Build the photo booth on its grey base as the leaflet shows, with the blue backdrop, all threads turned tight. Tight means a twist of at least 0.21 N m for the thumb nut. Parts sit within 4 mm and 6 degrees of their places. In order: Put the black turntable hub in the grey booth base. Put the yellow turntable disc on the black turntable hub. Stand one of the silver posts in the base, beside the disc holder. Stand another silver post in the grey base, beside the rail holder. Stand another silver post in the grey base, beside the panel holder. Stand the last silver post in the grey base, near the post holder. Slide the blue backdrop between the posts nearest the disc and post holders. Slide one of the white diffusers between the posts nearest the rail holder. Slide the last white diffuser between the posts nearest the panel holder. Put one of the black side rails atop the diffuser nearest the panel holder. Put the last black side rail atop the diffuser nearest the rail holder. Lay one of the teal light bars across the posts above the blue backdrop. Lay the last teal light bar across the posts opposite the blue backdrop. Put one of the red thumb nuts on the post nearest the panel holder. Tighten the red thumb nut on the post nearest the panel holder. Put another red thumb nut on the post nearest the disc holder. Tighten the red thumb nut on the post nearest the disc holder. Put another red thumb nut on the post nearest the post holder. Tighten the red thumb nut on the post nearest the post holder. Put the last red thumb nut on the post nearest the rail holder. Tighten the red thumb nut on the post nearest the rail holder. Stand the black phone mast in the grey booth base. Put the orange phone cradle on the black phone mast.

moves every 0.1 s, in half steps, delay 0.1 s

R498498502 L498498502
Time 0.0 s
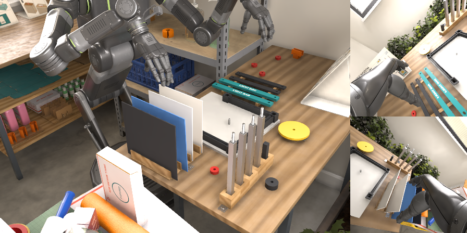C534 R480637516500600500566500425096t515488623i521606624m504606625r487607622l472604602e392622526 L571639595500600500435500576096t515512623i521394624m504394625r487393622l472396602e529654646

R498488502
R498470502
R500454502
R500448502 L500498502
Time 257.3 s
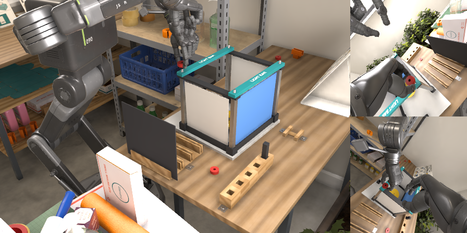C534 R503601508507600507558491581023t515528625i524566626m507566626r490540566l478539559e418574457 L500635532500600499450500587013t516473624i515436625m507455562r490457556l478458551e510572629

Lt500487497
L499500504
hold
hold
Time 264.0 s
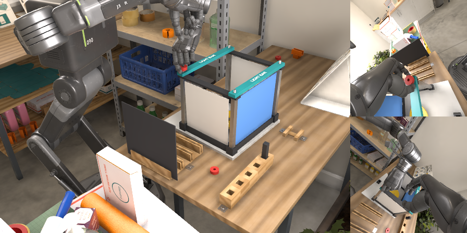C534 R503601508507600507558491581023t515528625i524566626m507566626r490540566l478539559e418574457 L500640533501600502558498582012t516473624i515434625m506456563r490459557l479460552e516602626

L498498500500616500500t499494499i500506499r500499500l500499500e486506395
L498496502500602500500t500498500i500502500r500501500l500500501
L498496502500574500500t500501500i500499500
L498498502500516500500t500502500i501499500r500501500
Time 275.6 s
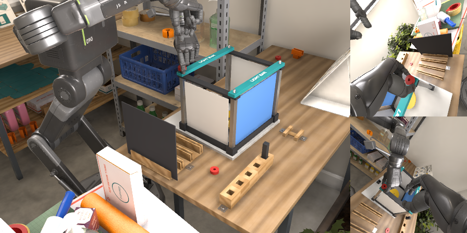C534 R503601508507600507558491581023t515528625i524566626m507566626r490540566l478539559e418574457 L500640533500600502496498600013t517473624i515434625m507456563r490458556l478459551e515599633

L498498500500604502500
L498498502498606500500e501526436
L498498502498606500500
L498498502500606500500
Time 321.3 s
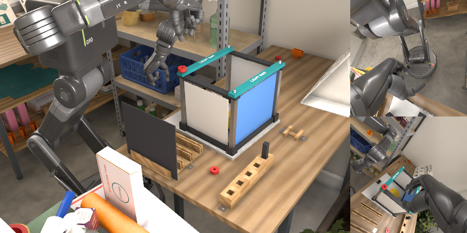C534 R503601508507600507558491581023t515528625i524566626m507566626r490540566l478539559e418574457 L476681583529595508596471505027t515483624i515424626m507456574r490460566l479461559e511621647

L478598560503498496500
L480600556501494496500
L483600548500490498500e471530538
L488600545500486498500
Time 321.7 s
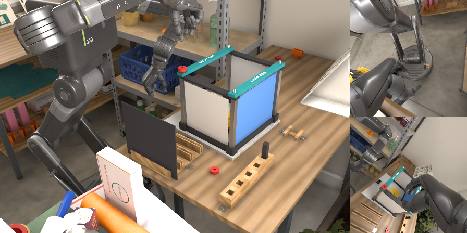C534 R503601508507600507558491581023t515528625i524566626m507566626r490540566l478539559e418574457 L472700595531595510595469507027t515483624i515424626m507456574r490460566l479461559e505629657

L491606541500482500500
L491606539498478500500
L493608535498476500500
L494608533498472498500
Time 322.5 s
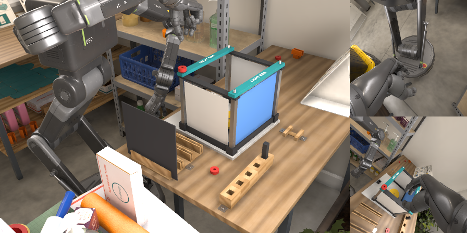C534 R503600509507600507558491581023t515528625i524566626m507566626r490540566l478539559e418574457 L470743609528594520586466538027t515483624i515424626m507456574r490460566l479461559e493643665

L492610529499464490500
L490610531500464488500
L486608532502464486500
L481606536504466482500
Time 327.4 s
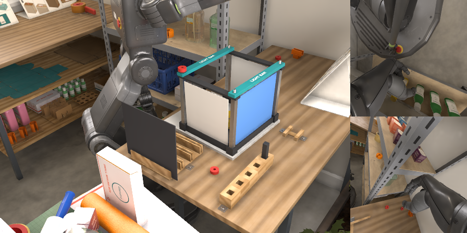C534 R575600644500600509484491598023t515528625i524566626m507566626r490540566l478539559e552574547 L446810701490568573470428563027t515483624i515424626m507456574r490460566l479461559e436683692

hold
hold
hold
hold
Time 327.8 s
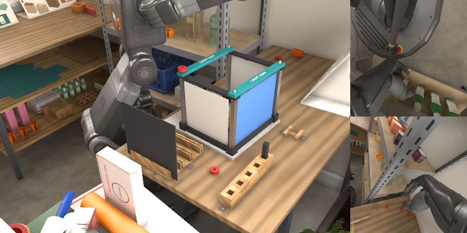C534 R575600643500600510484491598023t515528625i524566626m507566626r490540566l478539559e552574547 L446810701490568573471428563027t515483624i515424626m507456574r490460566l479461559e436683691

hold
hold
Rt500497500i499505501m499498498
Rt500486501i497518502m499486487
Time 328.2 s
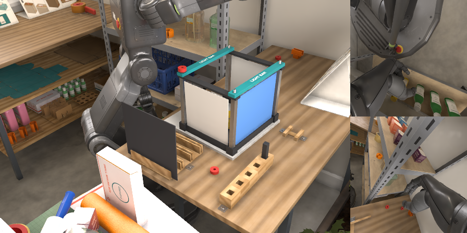C534 R575600643500600510484491598023t515528625i524566626m507566626r490540566l478539559e552574547 L446810701490568573471428563027t515483624i515424626m507456574r490460566l479461559e436683691

Rt500472501i494529501m499481471
Rt501467499i496530498m500484460
Rt501474497i494521496m501493466
Rm501497483
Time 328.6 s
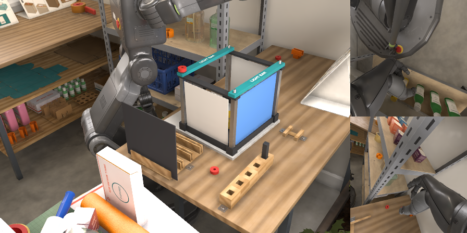C534 R575600643500600509484491598054t515501626i519595627m505545595r490540566l478539559e552574547 L446810701490568573471428563027t515483624i515424626m507456574r490460566l479461559e436683691

Rm500498493
Rm500500496
Ri500501500
hold
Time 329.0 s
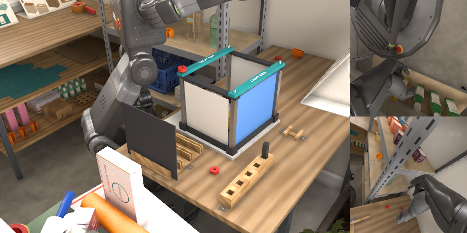C534 R575600643500600510484491598071t515488623i515605624m506543576r490540566l478539559e552574547 L446810701490568573471428563027t515483624i515424626m507456574r490460566l479461559e436683691

R502510502t500510502i500489502
R507534509498504500500t500516502i500488502
R510562515498508500500t500515501i500489500
R515586520498510502500t500511500e511526506
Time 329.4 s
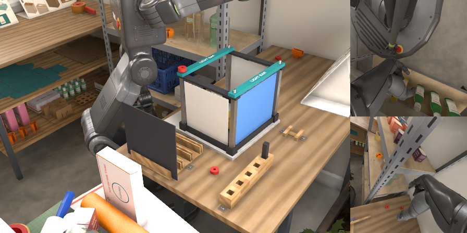C534 R575603643501600509485491598057t515497625i515594627m506544574r490540566l478539559e553575547 L446810701490568573471428563027t515483624i515424626m507456574r490460566l479461559e436683691

R517600522498510502500t500510500i500498498e513530510
R519608525496512499500t500512499i500494499e514530516
R517608524496512499500t500510500i500488500e514534516
R517604524498512500500t500503500i500488500e514534518
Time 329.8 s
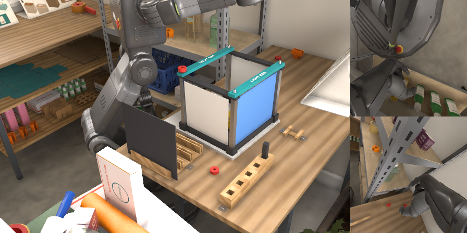C534 R578622648500600507492493599039t516512625i515588625m506544574r490540566l478539559e555581549 L446810701490568573470428563027t515483624i515424626m507456574r490460566l479461559e436683691

R517608524498512500500t500502500i500495500e515536524
R517606524498512500500t500499500e514538528
R517606524496512499500t500505499i500495499m500500499r500500499l501500499e514538532
R519606523496512499500t500499500i499500500m500499500r499500500l501500500e514540534
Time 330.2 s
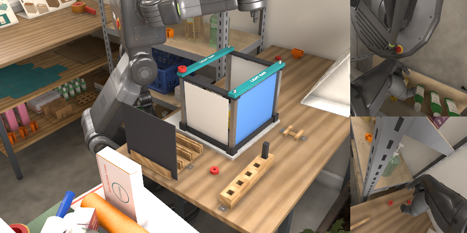C534 R582643652500600505500495600030t515516624i515578625m506544574r490540566l478539559e558588554 L446810701490568573471428563027t515483624i515424626m507456574r490460566l479461559e437683691

R519606523496512499500t500504500i500495500m500500499e511540538
R517606524498512500500t500499500i500501500m500500501r500500501l500500501e511544542
R517606524498512500500e508548543
R517606524498512500500e506552545
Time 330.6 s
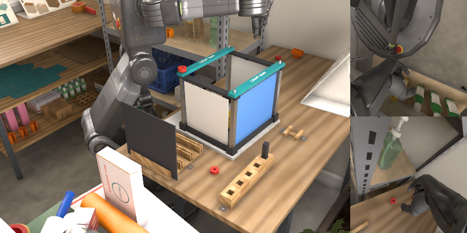C534 R585664657500600502508498600025t516519624i515575625m506543573r490540566l479539559e560596561 L446810701490568573470428563027t515483624i515424626m507456574r490460566l479461559e437683691

R517602520498510500500e502552543
R514592518498510500500
R510576513498508500500
R505560509
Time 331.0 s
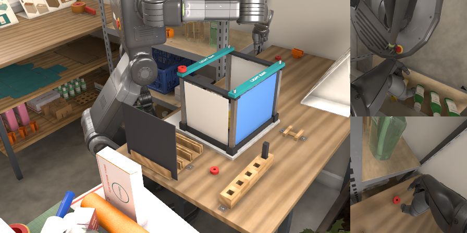C534 R589685661500600500515500599028t515517624i515577625m506544574r490540566l479539560e561607570 L446810701490568573471428563027t515483624i515424626m507456574r490460566l479461559e436683692

R502538502
R500518500
hold
hold
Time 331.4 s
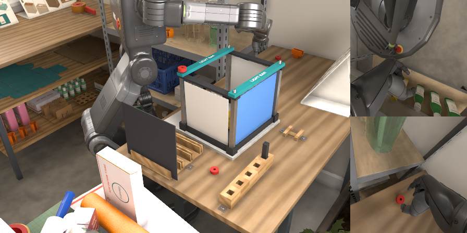C534 R589694662500600500517500598028t515517624i515577625m506544574r490540566l479539560e561613573 L446810701490568573471428563027t515483624i515424626m507456574r490460566l479461559e436683691

R500498498
hold
R502498498
R503498496
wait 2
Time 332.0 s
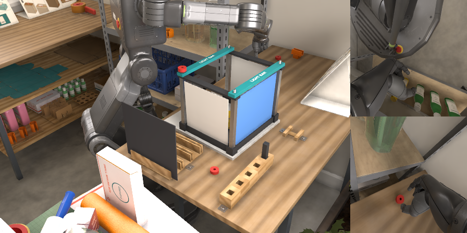C534 R589694662500600500517500598028t515517624i515577625m506544574r490540566l479539560e561613573 L446810701490568573471428563027t515483624i515424626m507456574r490460566l479461559e436683691

hold
R500512500
R498526500
R498534500
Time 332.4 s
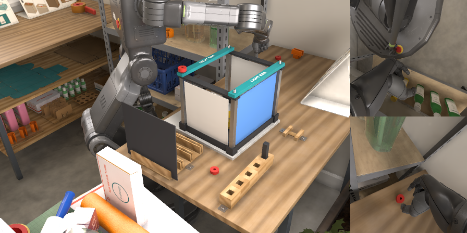C534 R589695662500600500517500598028t515517624i515577625m506544574r490540566l479539560e561613573 L446810701490568573471428563027t515483624i515424626m507456574r490460566l479461559e436683691

R498534500t500503500i500498500
R498532500t500505500i500496500e497516510
R498528500
R498516500t500504500i500496500
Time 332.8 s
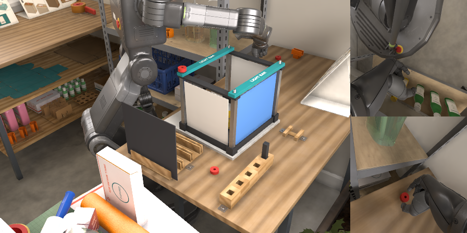C534 R589702662500600500517500598023t515521624i515574625m506544574r490540566l479539560e560618574 L446810701490568573471428563027t515483624i515424626m507456574r490460566l479461559e436683692

Rt500503500i500496500
Rt500503500
Rt500503500i500497500
Rt499503500i499497500
Rt499504500i499497500
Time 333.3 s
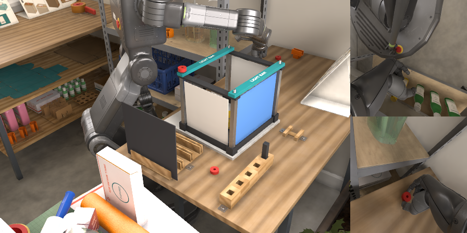C534 R589703662500600500517500598017t516525624i516570625m506543574r490540566l479539560e560619575 L446810701490568573471428563027t515483624i515424626m507456574r490460566l479461559e436683692

Ri500496500
Rt500504500i500496500
Rt501502499i501497499r500500499
R500500500t501508498i501493498m500500498r500501498l500500498
Rt501513496i502488496m500500497r500500497l501500497
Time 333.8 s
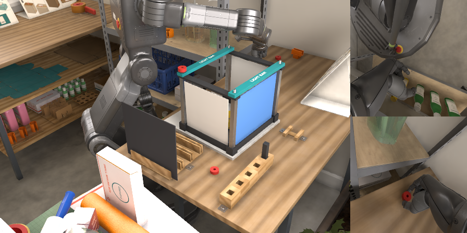C534 R589703662500600500517500598013t515527624i515567625m506543574r490540566l479539560e560619575 L446810701490568573471428563027t515483624i515424626m507456574r490460566l479461559e436683692

Ri502488497m500500497r500500497
Rt501513497i502488497m500500497r500500497l501501497
Ri501488497m500500497r500500497
Rm500500497r500500497l500500498
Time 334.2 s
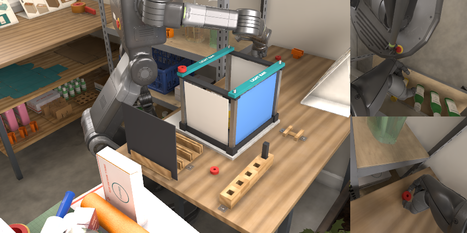C534 R589704662500600500517500598011t515529624i516567625m506544571r490540563l479539556e560619575 L446810701490568573471428563027t515483624i515424626m507456574r490460566l479461559e436683692

Rm500500497r500500497l500500498
R500498502
Ri502487497m500500497r500501497l500501498
hold
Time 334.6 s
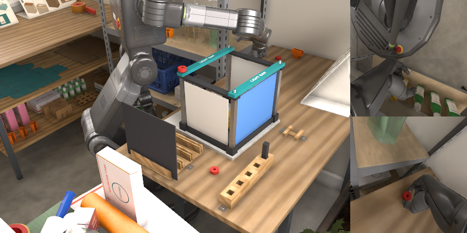C534 R589704662500600500517500598011t515529624i515567625m506544567r490540559l479540554e560619575 L446810701490568573471428563027t515483624i515424626m507456574r490460566l479461559e436683692

Rm500500497l500501498
Rm500501498r499501499
R501486496
R501462494
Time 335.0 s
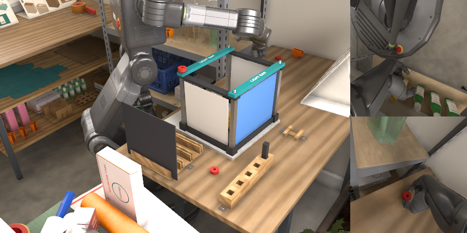C534 R589704662500600500517500598011t515529624i515567625m506544564r490541557l478541551e560619575 L446810701490568573471428563027t515483624i515424626m507456574r490460566l479461559e436683692

R503440478m500501499r500501499l500501500
R502434454500496500500
R506436424500494500500e501458419
R508440406500492500500e494464406
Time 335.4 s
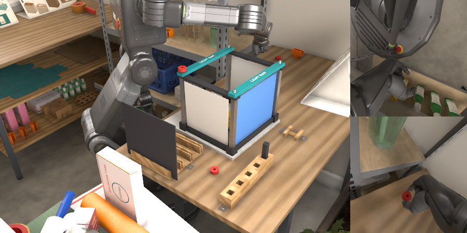C534 R589694658500600500517500599012t515529624i515567625m506545563r490542556l478542551e561612569 L446810701490568573471428563027t515483624i515424626m507456574r490460566l479461559e436683692

R510440394500490500500e487470399
R508444392500490502500e479480398
R508444392500490502500e473482402
R510444394500492502500e468484407
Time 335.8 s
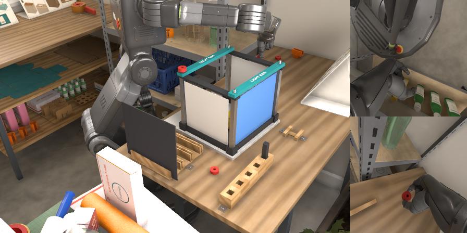C534 R591683638501600500511500599012t515529624i515567625m506545563r490542556l478542551e558606550 L446810701490568573471428563027t515483624i515424626m507456574r490460566l479461559e437683691

R510444392500492502500e465484415
R510444394500492502500
R510444394500490500500
R510446392498490500500
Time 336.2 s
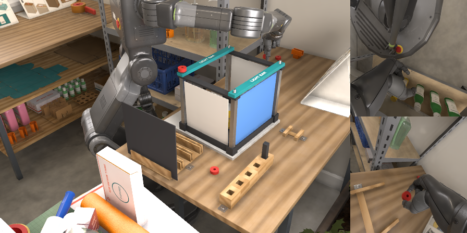C534 R592672618500600501505499600012t515529624i515567625m506545563r490542556l478542551e551603532 L446810701490568573471428563027t515483624i515424626m507456574r490460566l479461559e437683691

R510444394498490502500
R510444394500492502500e461484446
R512444395500492502500
R512444395498492500500
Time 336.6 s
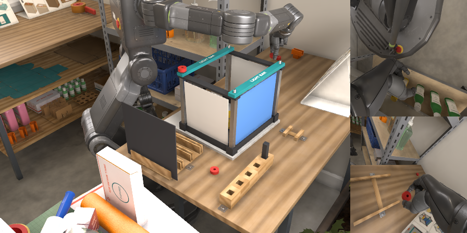C534 R594661596500600501499499600012t515529624i515567625m506545563r490542556l478542551e543601519 L446810701490568573470428563027t515483624i515424626m507456574r490460566l479461559e437683691

R510442396498490500500
R508444396498490502500
R504444396500490502500
R498444397500490502500
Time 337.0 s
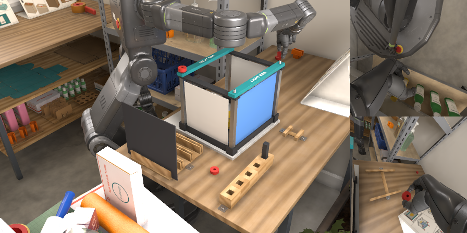C534 R596650575501600500493500600012t515529624i515567625m506545563r490542556l478542551e535599512 L446810701490568573471428563027t515483624i515424626m507456574r490460566l479461559e437683691

R485444397498492500500e465488473
R471446401498492500500
R459452412498492502500
R454458423500492502500
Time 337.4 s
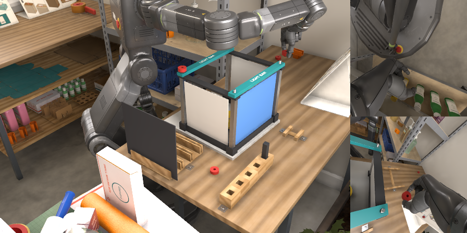C534 R593639554501600501487499599012t515529624i515567625m506545563r490542556l478542551e528598506 L446810701490568573471428563027t515483624i515424626m507456574r490460566l479461559e437683691

R461476444
R474502466498496502500
R488514484
hold
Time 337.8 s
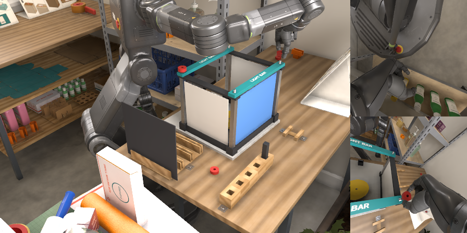C534 R585635542501600501483499599012t515529624i515567625m506545563r490542556l478542551e520599500 L446810701490568573470428563027t515483624i515424626m507456574r490460566l479461559e437683691

hold
hold
hold
hold
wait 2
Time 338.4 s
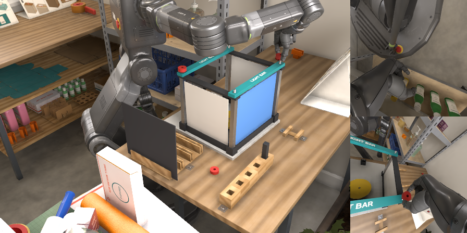C534 R584636541500600500482500598012t515529624i515567625m506545563r490542556l478542551e520599500 L446810701490568573470428563027t515483624i515424626m507456574r490460566l479461559e437683691

R503498504
hold
hold
R501500504
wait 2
R502500500
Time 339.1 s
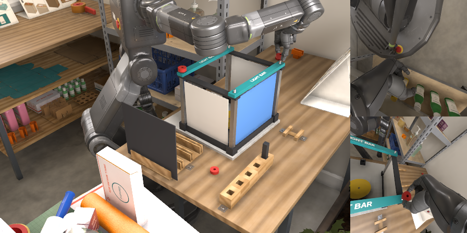C534 R585636541500600500482500598012t515529624i515567625m506545563r490542556l478542551e520599500 L446810701490568573470428563027t515483624i515424626m507456574r490460566l479461559e437683691

R502502500500500502500
R502506500
R502510502
R502512502
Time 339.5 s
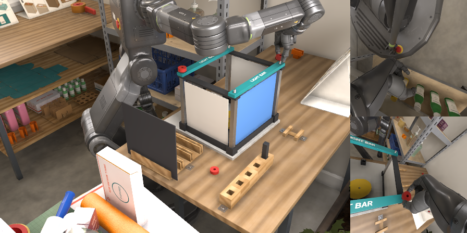C534 R585637541499600500482500598012t515529624i515567625m506545563r490542556l478542551e520599501 L446810701490568573470428563027t515483624i515424626m507456574r490460566l479461559e437683691

R500510502
R500510502
hold
hold
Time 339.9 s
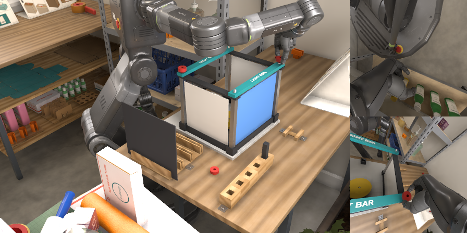C534 R585639541499600500482500598012t515529624i515566625m506545563r490542556l478542551e520600500 L446810701490568573470428563027t515483624i515424626m507456574r490460566l479461559e437683691

hold
R502500502
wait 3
R502498502
hold
hold
